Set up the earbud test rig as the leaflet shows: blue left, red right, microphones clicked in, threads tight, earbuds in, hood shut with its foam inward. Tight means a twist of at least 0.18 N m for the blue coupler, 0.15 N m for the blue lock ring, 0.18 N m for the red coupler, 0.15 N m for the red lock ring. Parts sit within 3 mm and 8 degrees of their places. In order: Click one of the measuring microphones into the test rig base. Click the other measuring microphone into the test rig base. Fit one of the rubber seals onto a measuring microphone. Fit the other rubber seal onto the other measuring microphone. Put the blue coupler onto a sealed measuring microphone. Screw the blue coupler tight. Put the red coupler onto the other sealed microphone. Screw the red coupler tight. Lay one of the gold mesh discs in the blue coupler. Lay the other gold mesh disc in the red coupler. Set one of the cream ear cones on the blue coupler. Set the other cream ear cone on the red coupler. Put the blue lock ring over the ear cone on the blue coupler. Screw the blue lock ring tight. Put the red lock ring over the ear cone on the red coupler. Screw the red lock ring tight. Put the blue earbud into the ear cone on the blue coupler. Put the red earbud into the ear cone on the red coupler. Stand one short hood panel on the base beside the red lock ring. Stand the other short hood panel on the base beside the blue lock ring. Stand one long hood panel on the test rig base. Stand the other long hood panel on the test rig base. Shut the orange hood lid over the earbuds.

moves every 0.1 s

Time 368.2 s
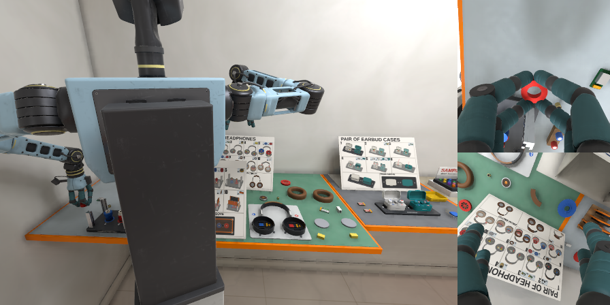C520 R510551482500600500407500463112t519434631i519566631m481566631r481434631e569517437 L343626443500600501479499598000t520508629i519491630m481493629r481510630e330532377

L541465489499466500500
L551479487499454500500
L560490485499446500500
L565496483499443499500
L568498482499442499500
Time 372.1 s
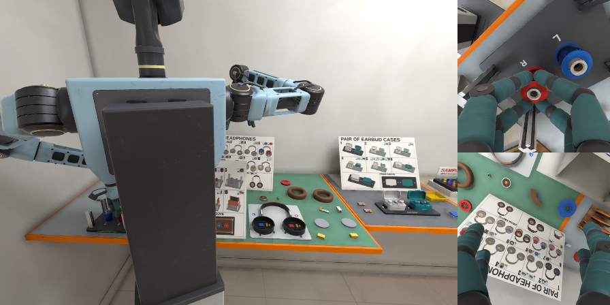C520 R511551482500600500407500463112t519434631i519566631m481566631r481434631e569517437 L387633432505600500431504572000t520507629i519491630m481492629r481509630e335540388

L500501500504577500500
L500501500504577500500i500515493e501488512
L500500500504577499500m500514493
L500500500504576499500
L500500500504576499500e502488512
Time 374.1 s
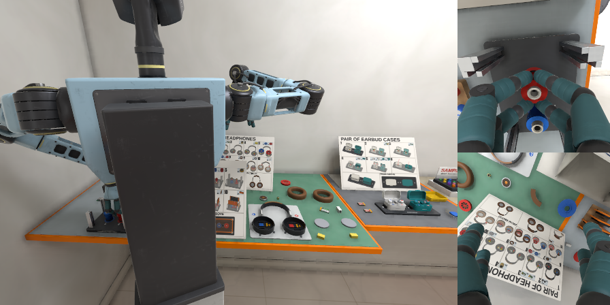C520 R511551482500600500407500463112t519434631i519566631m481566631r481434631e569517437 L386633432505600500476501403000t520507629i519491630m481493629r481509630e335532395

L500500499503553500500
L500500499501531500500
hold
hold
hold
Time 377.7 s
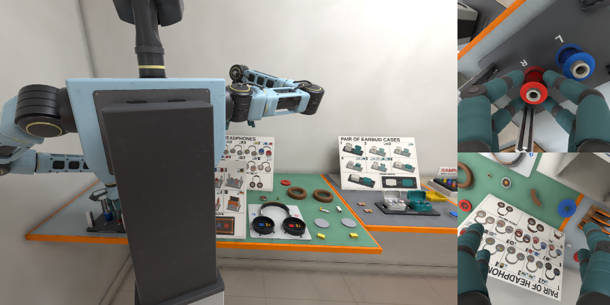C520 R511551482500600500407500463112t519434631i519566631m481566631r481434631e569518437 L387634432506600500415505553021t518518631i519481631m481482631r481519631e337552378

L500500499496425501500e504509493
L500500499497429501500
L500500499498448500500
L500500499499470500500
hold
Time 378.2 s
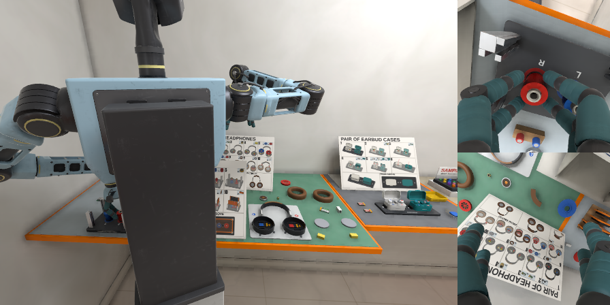C520 R511551482500600500407500463112t519434631i519566631m481566631r481434631e569517437 L387634432505600500404505472021t518518631i519481631m481482631r481519631e338555376

hold
hold
Lm500499500
Lt500495500i500505500m500505500r500495500
hold
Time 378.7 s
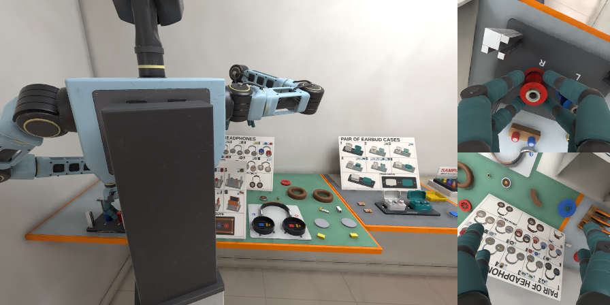C520 R510551482500600500407500463112t519434631i519566631m481566631r481434631e569517437 L387634432505600500405505469019t518518631i519482631m481483631r481518631e338555375

L500500500500501500500t500495500i500505500r500495500
L500500499500502500500i500505500m500504500r500495500
L500500499501514500500t500497499i500504499m500504499r500496499
L500499499502534500500t500493497i500509496m500509496r500491496
L500499499503554500500t500490496i500513494m500513494r500487494
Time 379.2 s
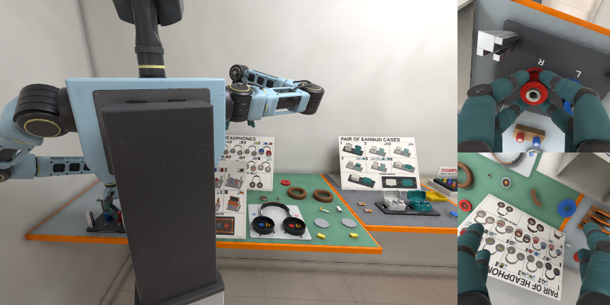C520 R511551482500600500407500463112t519434631i519566631m481566631r481434631e569517437 L387634432505600500402505481009t519513631i519488631m481489631r481512631e338554376

L500499499503566500500i500513494m500513494r500487494
L500499499503571500500t500491496i500514494m500513494r500486494e496489510
L500499499504572500500t500490496i500515493m500514493r500485493
L500499499504572500500i500516493m500515493r500484493
L500498499504572500500t499491496r500485492
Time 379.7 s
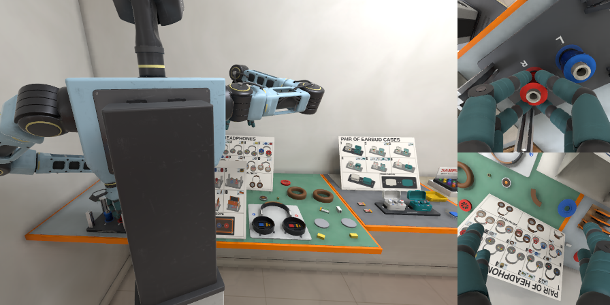C520 R511551482500600500407500463112t519434631i519566631m481566631r481434631e569517437 L387634432505600500426504567002t520508629i519490630m481492629r481510630e337551379

L500498499504572500500
L500498500504572500500e496489509
L500498500504572499500
L500498500504573499500
L500498500504573499500
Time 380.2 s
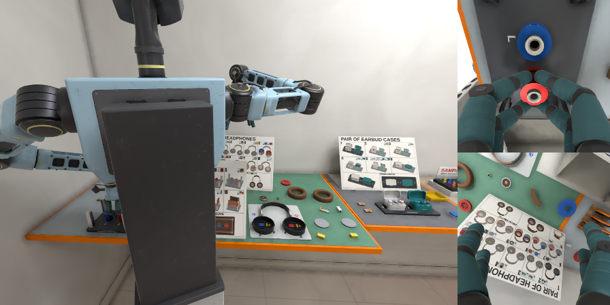C520 R510551482500600500407500463112t519434631i519566631m481566631r481434631e569517437 L387634432505600500515500599001t520508629i519490630m481492629r481510630e336547382

L500498500504573500500
L500498500504572500500e498488510
L500498500504572499500
L500498500504572499500
L501498500504572499500
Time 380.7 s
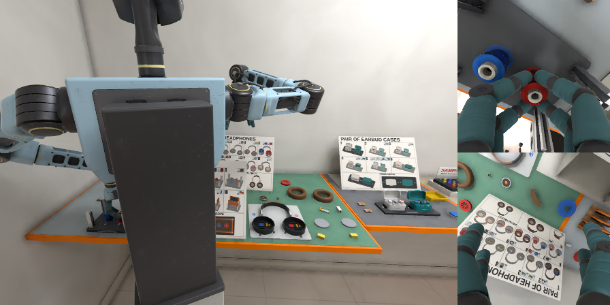C520 R510551482500600500407500463112t519434631i519566631m481566631r481434631e569517437 L386634432505600500591496542001t520508629i519491630m481492629r481510630e335543386

L501498500504572499500
L501498500504573500500
L501498500504573500500e500488512
L501498500504573500500
L501498500503572499500
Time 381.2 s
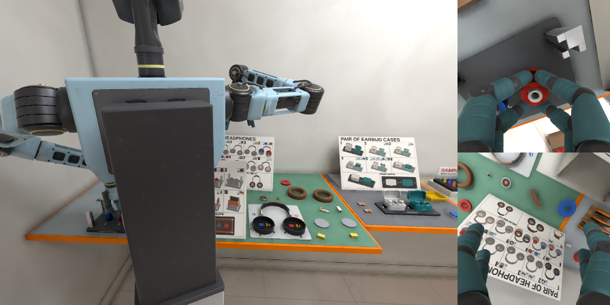C520 R510551482500600500407500463112t519434631i519566631m481566631r481434631e569517437 L386634432504600500585496447001t520508629i519491630m481492629r481510630e335539389

L501498499503572499500
L501498499503572499500
L501498499504572499500e501487511
L501498499504573499500
L501498499504573499500
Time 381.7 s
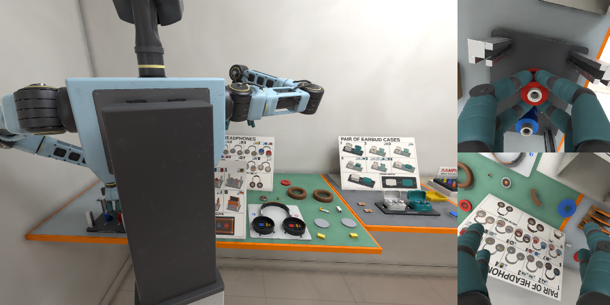C520 R510551482500600500407500463112t519434631i519566631m481566631r481434631e569517437 L386634432505600500503500400001t520508629i519491630m481492629r481510630e335535394

L501498499503561500500
L501498499502539500500
L500498499501519500500
hold
Lt499494497i500512494m500511495r500487494
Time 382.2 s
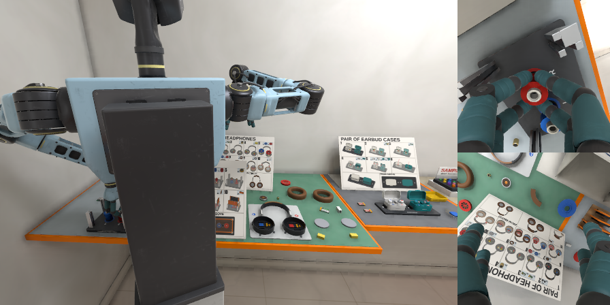C520 R510551482500600500407500463112t519434631i519566631m481566631r481434631e569517437 L386634432505600500451503413001t520508629i519491630m481492629r481510630e336532396

Lt499496498i500509495m500508496r500490496
hold
Lt499499499i500505497m500503498r500494497
Lt499505501i500497500m500496501r500502500
L500498499500499500500t499509502i500492501m500490502r500508501
L500498499499494500500t499509501i500492501m500490502r500508501
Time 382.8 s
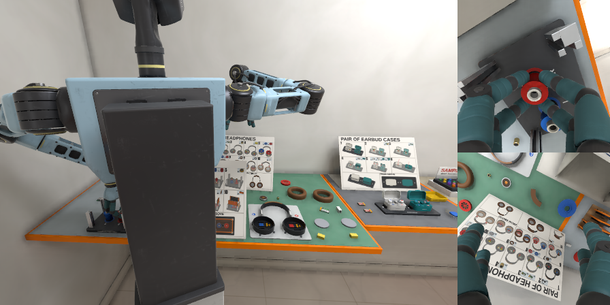C520 R511551482500600500407500463112t519434631i519566631m481566631r481434631e569517437 L387634433505600500451503413013t519515631i519486630m481487630r481514630e336532396

L500499498498476500500t499507501i500492501m500490501r500508501
L500500498497456500500i500496501m500496501r500504501
L500501499497439500500t500500501i500497500m500499500r500501500
L500501499497431500500t500499500e499511491
L500500499497428500500i500501500r500499500
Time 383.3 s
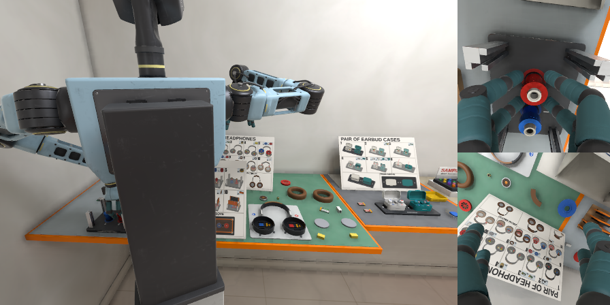C520 R511551482500600500407500463112t519434631i519566631m481566631r481434631e569517437 L387634433505600500514499401022t518519631i519480631m481481631r481519631e335535393

L500499499497428500500i500501500
L500499499497428500500
L500500499497428500500
L499500498496428500500
L499500499496427500500e500510491
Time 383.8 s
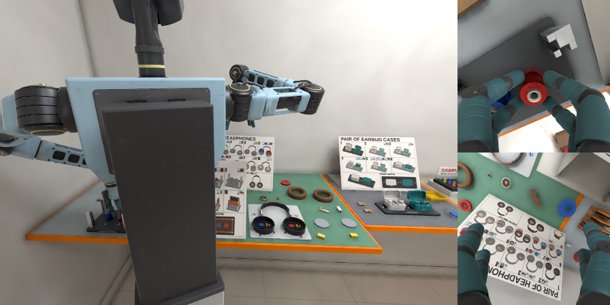C520 R511551482500600500407500463112t519434631i519566631m481566631r481434631e569517437 L387634432505600499590495457021t518519631i519481631m481481631r481519631e335539389

L500500499496428501500
L500500499497428501500
L500500498497428501500
L500500498497427500500
L500500499497427500500e501508493
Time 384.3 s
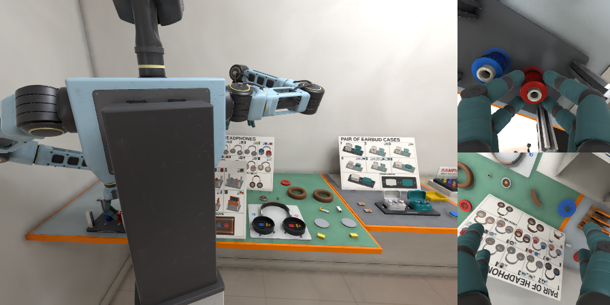C520 R511551482500600500407500463112t519434631i519566631m481566631r481434631e569517437 L387634432505600500585495552021t518519631i519481631m481481631r481519631e335543385

L500500500496427500500
L500500500496428500500
L500499499496428500500
L500500498496428501500
L500501499496427501500
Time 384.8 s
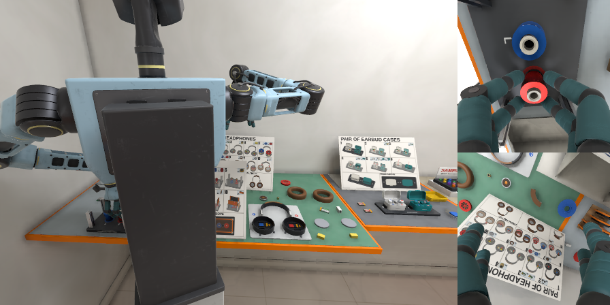C520 R511551482500600500407500463112t519434631i519566631m481566631r481434631e569517437 L387634432505600500504500600021t518519631i519481631m481481631r481518631e336547382

L500500500496427501500
L500500500496427500500e503508493
L500499499497428500500
L500499499497428500500
L500500498497428500500
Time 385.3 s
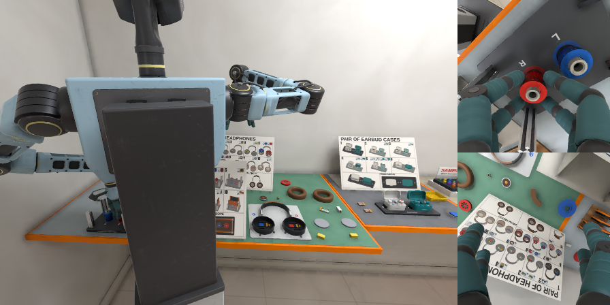C520 R511551482500600500407500463112t519434631i519566631m481566631r481434631e569517437 L387634432505600500419504558021t518519631i519481631m481481631r481518631e337551379

L500500498496427500500
L500500499496427500500e504509494
L500500499496431500500
L500500499498450500500
L500500499499471500500
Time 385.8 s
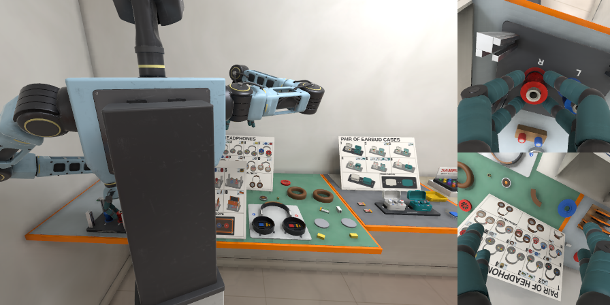C520 R511551482500600500407500463112t519434631i519566631m481566631r481434631e569517437 L387634432505600500404505474021t518519631i519482631m481481631r481518631e338554376

hold
hold
hold
hold
Lt500495500i500505500m500505500r500495500
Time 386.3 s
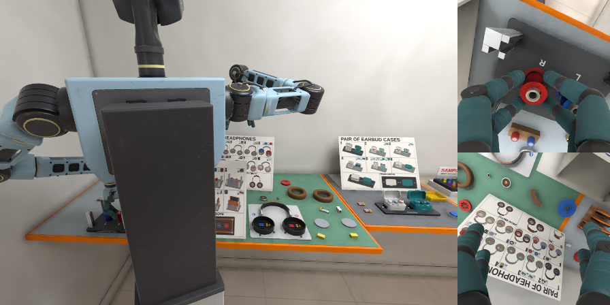C520 R510551482500600500407500463112t519434631i519566631m481566631r481434631e569517437 L386634432506600500405505468020t518519631i519482631m481482631r481518631e338555375

hold
L500500499499501501500t500495500i500505500m500505500r500495500
L500500499500506500500t500495500i500505500m500505500r500495500
L500500499501524500500t500497498i500504498m500504498r500495498
L500500499502545500500t500494497i500509496m500508496r500491496
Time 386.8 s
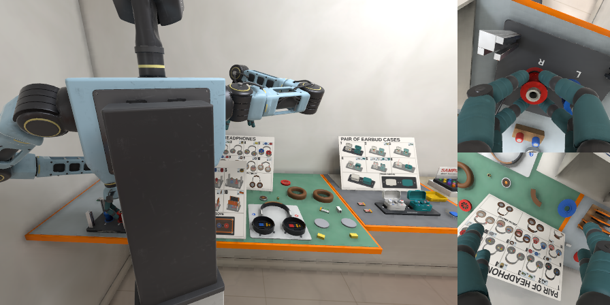C520 R511551482500600500407500463112t519434631i519566631m481566631r481434631e569517437 L387634432505600500402505480009t518513631i519487631m481488630r481513631e338554376

L500499499503561500500t500493496i500512494m500510495r500488494
L500499499504569500500t500493497i500513494m500510495r500488494
L500498499504571500500t500493497i500513494m500511495r500488494e495488510
L500498499504572500500t500492497i500514494m500513495r500487494
L500498499504572500500t499492497i500515493m500513494r500486494
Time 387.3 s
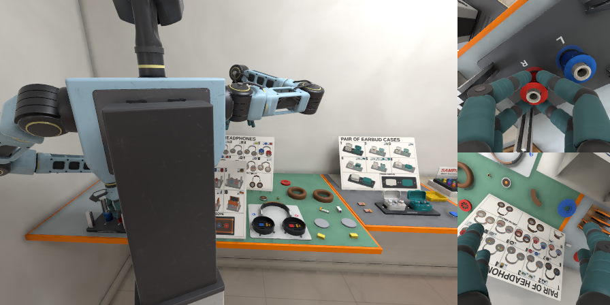C520 R511551482500600500407500463112t519434631i519566631m481566631r481434631e569517437 L387634432505600500425504567004t519510629i519490629m481491629r481509629e337551379

L500498499504572500500t499491497i500516493m500513494r500486494
L500498500504572500500r500485494
L500498500504573500500
L500498500504573500500
L500498500504573499500e497488510
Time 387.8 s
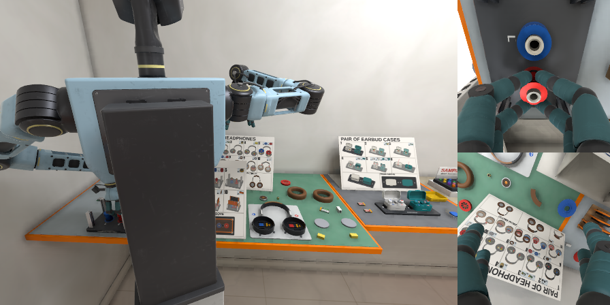C520 R510551482500600500407500463112t519434631i519566631m481566631r481434631e569517437 L387634432505600500515499599003t519509630i519490630m481491629r481509630e336548382

L500498499504572499500
L500498499504572499500m500514493r500486492
L500499500504572500500
L500499500504572500500
L500498500504573500500
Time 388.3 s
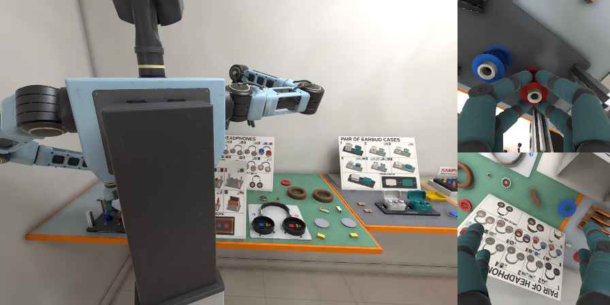C520 R510551482500600500407500463112t519434631i519566631m481566631r481434631e569517437 L386634432505600500590496543002t519509630i519490630m481491629r481509630e335544385

L500498500503573500500e499488511
L500498500503573500500
L500498500504572499500
L501498500504572499500
L501498500504572499500e500488511
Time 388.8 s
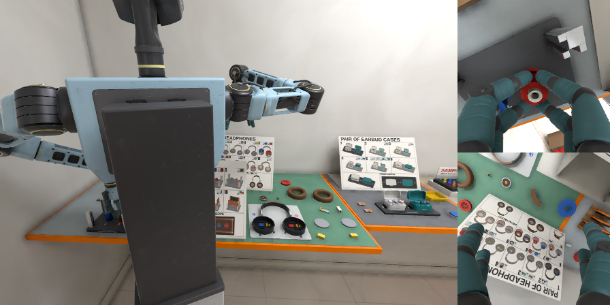C520 R510551482500600500407500463112t519434631i519566631m481566631r481434631e569517437 L386634432505600500585496448003t519510630i519491630m481492629r481509630e335540389

L501498500504573500500
L501498499504573500500t499491496i501515493m501512494r501485493
L501498499504573500500
L501498499503572499500
L501498499503572499500e502486513
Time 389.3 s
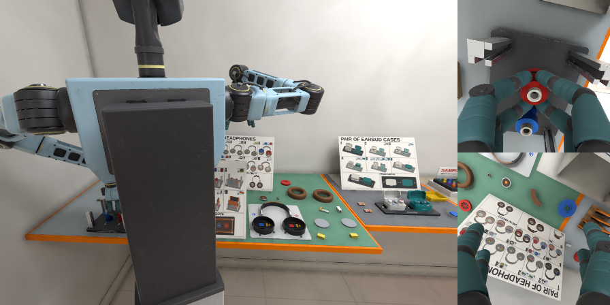C520 R510551482500600500407500463112t519434631i519566631m481566631r481434631e569517437 L386634432505600500503500400003t519510630i519490630m481492629r481509629e335535393

L501498499503569499500i501516492m501512494r501486493
L501498499503551500500
hold
hold
hold
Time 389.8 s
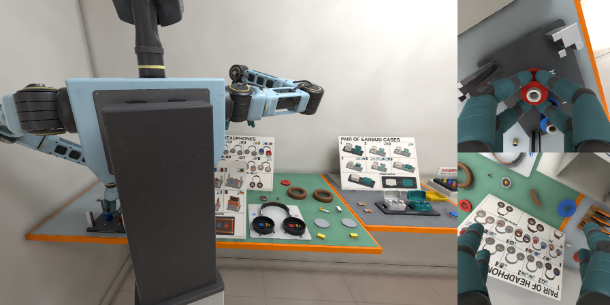C520 R510551482500600500407500463112t519434631i519566631m481566631r481434631e569518437 L386634432505600500451503413003t519510630i519491630m481492629r481509629e336532396

Lt499493497i501513494m501509496r501488495
Lt499494497i501511495m501507497r501490496
Lt499497499i501506498m501504499r501495498
Lt500499500i500501500m500501500r500499500
L500498499499499499500t500502500i500498500m500498500r500502500
Lt500504499i500496499m500496499r500504499
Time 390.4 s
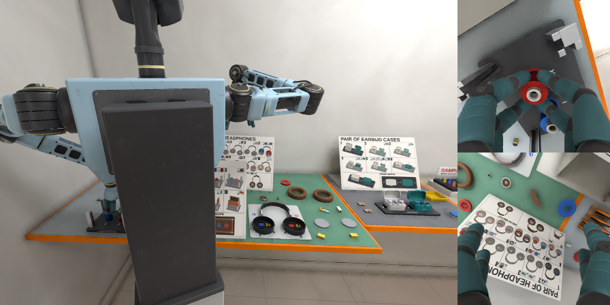C520 R510551482500600500407500463112t519434631i519566631m481566631r481434631e569518437 L386634432505600500451502413007t519512631i519488631m481490630r481511630e336532396

L500499499499486500500t500506500i500494500m500494500r500506500
L500499499498466500500t499507501i500493500m500492501r500507501
L500500499498446500500i500493500m500493501r500507501
L500500499497434500500t499502500i500494500m500495501r500505501
L500500499496430500500i500498501m500498501r500502501
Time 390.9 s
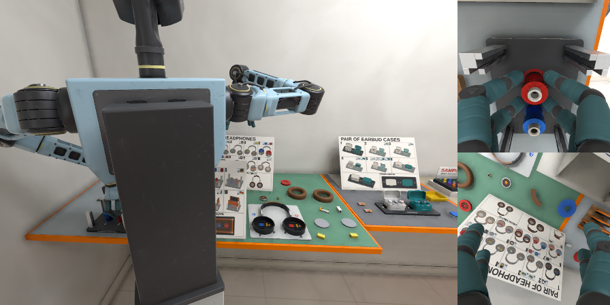C520 R511551482500600500407500463112t519434631i519566631m481566631r481434631e569518437 L387634432505600500505499400022t518519631i519480631m481481630r481519631e335534394

L500500498496428500500i500501501e498510489
L499500498496428500500r500499500
L500500498497428501500
L500500499497428501500
L500500499497428501500
